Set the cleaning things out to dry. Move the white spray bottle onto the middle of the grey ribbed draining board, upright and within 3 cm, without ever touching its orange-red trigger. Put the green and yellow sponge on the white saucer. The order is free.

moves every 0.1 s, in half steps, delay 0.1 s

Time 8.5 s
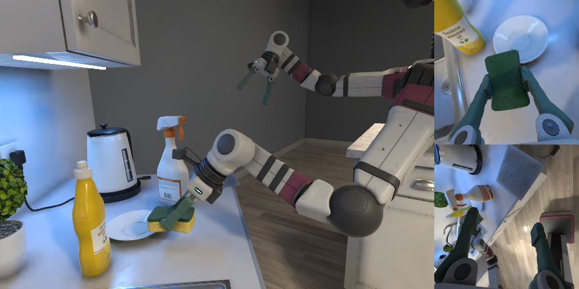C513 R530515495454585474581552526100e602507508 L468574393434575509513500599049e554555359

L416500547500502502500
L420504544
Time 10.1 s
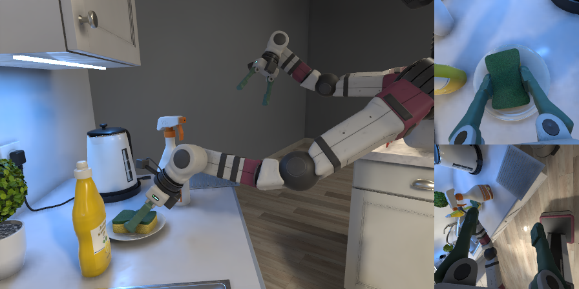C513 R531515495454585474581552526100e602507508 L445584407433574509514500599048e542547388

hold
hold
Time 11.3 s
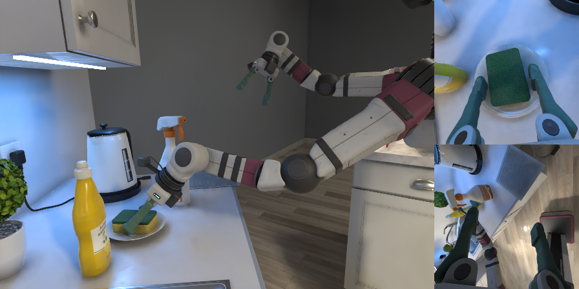C513 R530515495454585474581552526100e602507508 L447582406433574509514500599080e542548387

L540442495
L557442500500506502500
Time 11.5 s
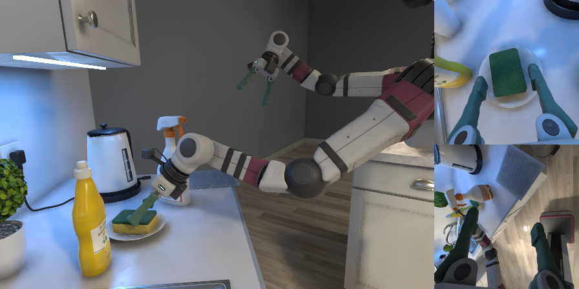C513 R531515495454585474581552526100e602507508 L450576406433574509514500599080e543550383

L575450508500512502512
L587468524501518504500
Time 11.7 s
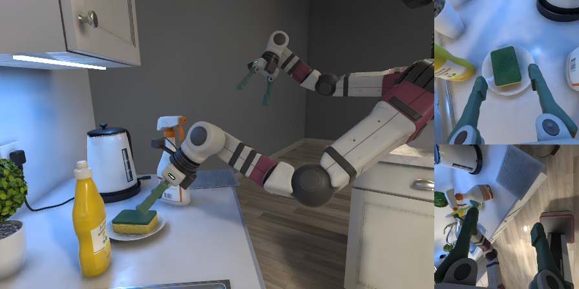C513 R531515495454585473581552526100e602507508 L457569406433573511517500599080e545552378

L591486541504524507500
L585494561504528507500
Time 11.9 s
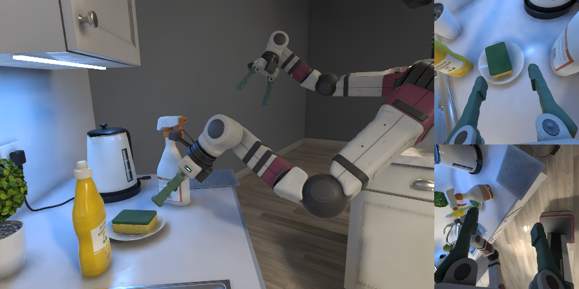C513 R531515495454585474581552526100e602507508 L467566409432571517524501597080e549555373

L574496576504528507500
L560496585504528507500
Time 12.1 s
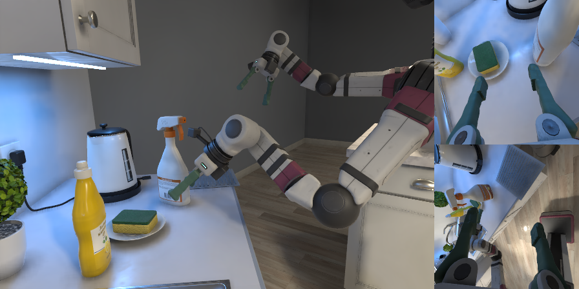C513 R531515495454585474581552526100e602507508 L476566417432569525534500594080e554560372

L546496588504526507500
L530496573503520505500
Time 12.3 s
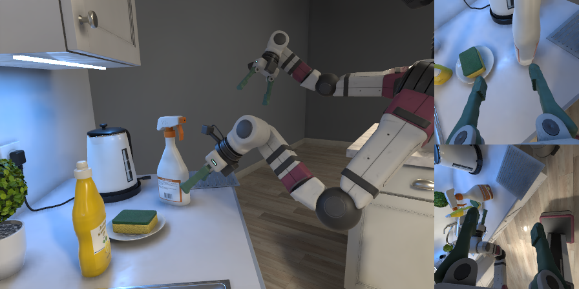C513 R531515495454585474581552526100e602507508 L482565426432566533544500590085e558564377

L519498549502512502500
L510498525502506502500
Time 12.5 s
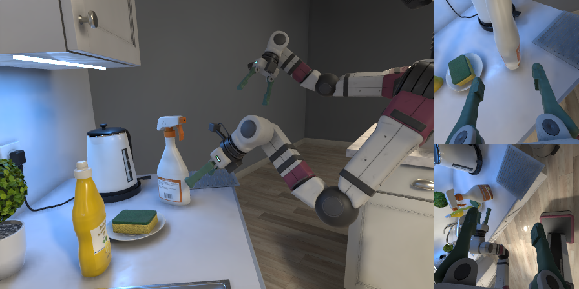C513 R531515495454585474581552526100e602507508 L485565433434565537549500587092e561567384

hold
hold
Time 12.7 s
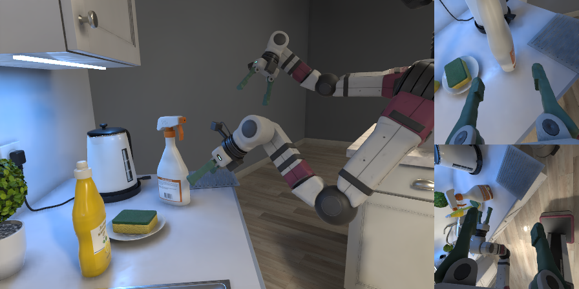C513 R531515495454585474581552526100e602507508 L486565435434564539551500586092e562567386

hold
L486508509
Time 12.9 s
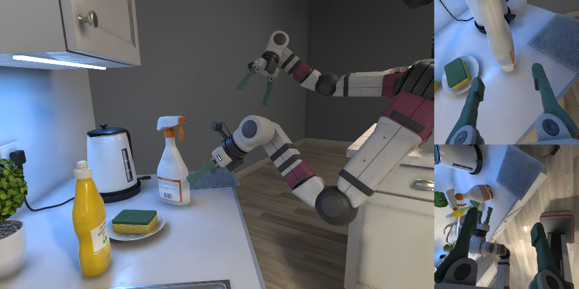C513 R531515495454585474581552526100e602507508 L486565435434564539551500586092e562567386

L469514519
L457520528
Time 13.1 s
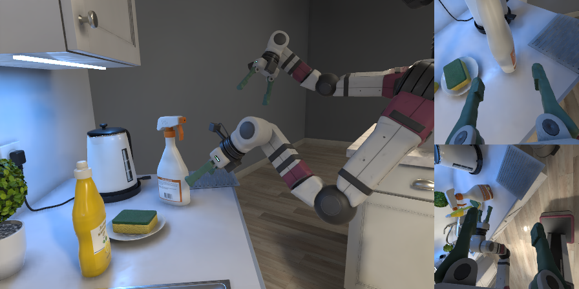C513 R531515495454585474581552526100e602507508 L484566436434564539551500586092e561567387

L448524532
L444524535
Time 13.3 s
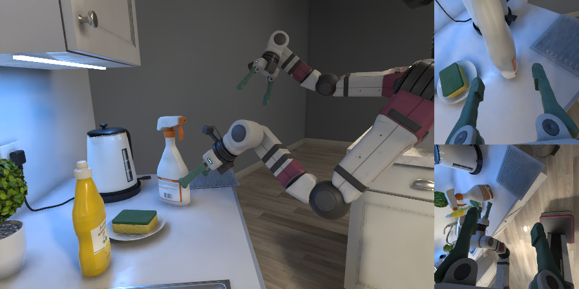C513 R531515495454585474581552526100e602507508 L477569441434564539551500586092e558564391

L448524534500500500500
L455520530
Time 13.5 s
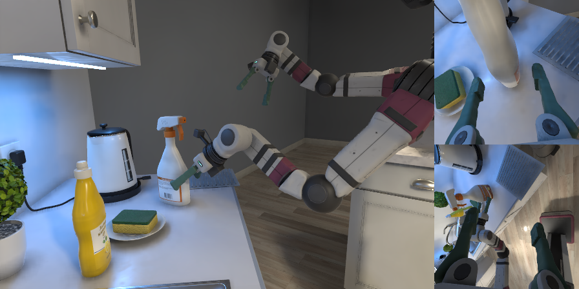C513 R531515495454585474581552526100e602507508 L470572444434564539551500586092e555562395

L462516525500500500460
L471512519500500500460
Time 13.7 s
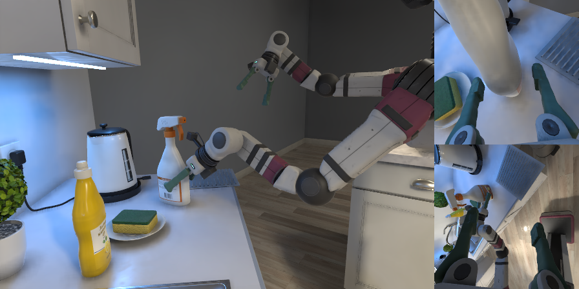C513 R531515495454585474581552526100e602507508 L467573447434565539551500586092e554560397

L480508513500498500460
L491504506
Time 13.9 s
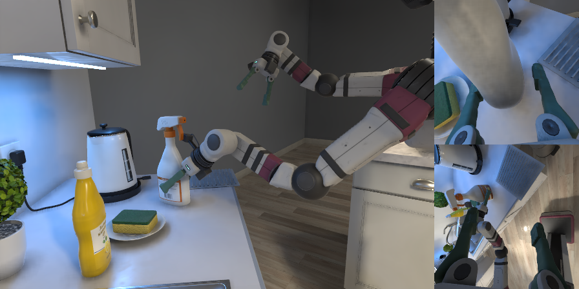C513 R531515495454585474581552526100e602507508 L464575448434565539551500586091e552558399

L498500500500500502460
L500498500
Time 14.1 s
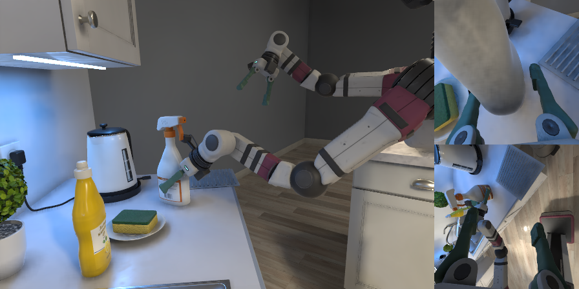C513 R531515495454585474581552526100e602507508 L463575449434565538550500586080e552557401

hold
hold
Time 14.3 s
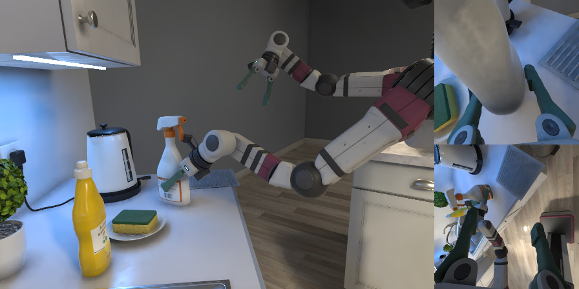C513 R531515495454585474581552526100e602507508 L463575449434564539550500586058e552557401

hold
hold
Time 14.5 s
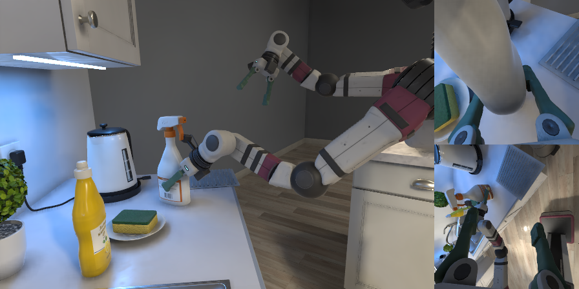C513 R531515495454585474581552526100e602507508 L463575449434564539550500586056e552557401

hold
L500482502500500498492
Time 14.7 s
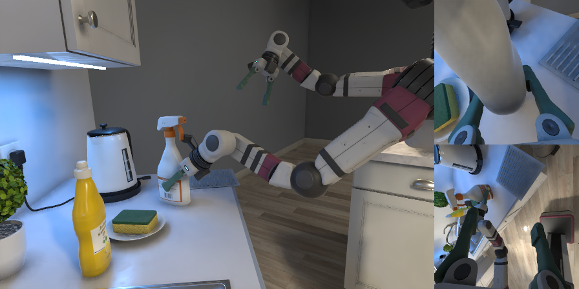C513 R531515495454585474581552526100e602507508 L463575449434564539550500586056e552557401

L503464505
L509442523500506502500
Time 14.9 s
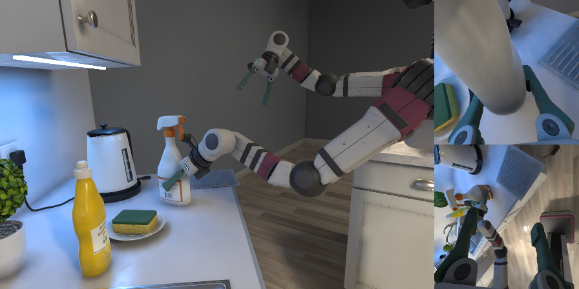C513 R530515495454585474581552526100e602507508 L463574449435566538550500586056e551557401

L526436541501510504500
L541454567500516502500
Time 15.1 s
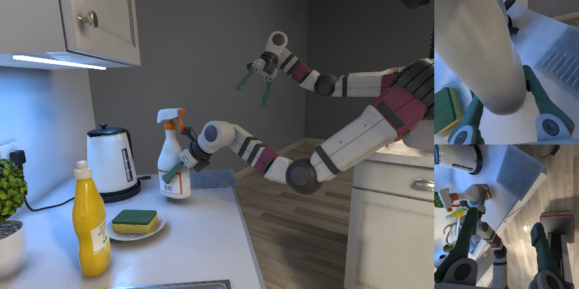C513 R530515495454585474581552526100e602507508 L464568452436565540553500585056e550555402

L550478587500522502500
L552492595502524502500
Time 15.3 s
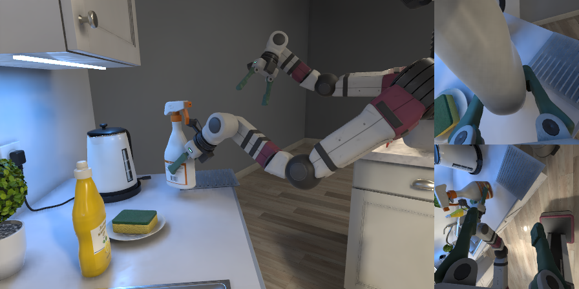C513 R530515495454585474581552526100e602507508 L470565463439565546560500580056e552554409

L552494595502524500500
L551494593502524500500
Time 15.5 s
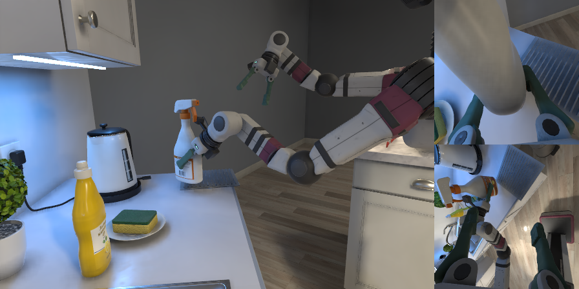C513 R530515495454585474581552526100e602507508 L474565471443565550566500575056e553554412

L553492591502524502500
L552492587500522502500
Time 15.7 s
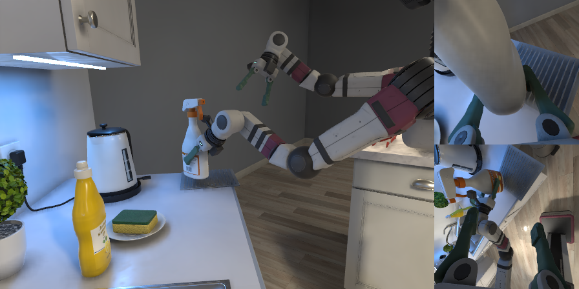C513 R530515495454585474581552526100e602507508 L481565485449565556574500567056e556551421

L549494581500520500500
L535504558502516500500
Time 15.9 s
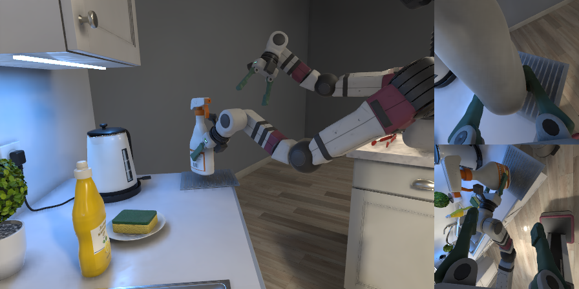C513 R530515495454585474581552526100e602507508 L486565494453565560579500561056e558549426

L521512532502510502500
L510508510
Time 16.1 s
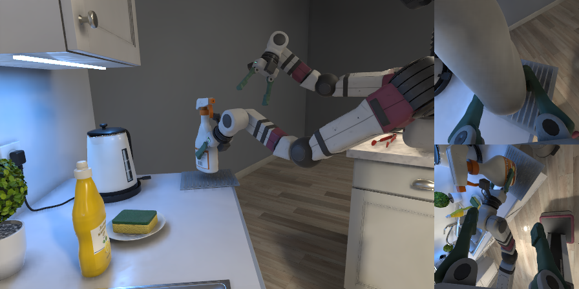C513 R530515496454585474581552526100e602507508 L488566498456565561581500558056e559548427

hold
L503494495
